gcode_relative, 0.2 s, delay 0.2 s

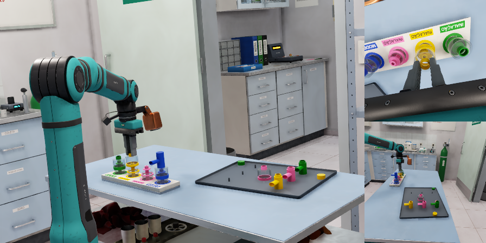R 541 272 111, 0 0 -100, 8 100 0, 19. Camera -708 -1081 530, 74 65 -17, 65 -76 -8

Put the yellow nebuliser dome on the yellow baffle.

G91 G1 X-0.4 Y-0.4 Z-11.0 A0.0 B0.0 C0.0 S14.5
